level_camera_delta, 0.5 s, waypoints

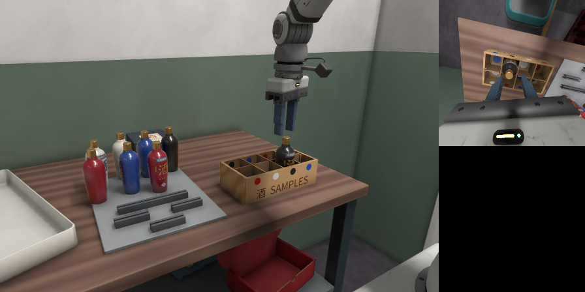R 157 205 709, -1 100 1, -69 0 -73, 40. Base. Camera 363, 0 33 94, 100 0 0

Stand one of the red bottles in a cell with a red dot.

R390468487499502500500 B500500500
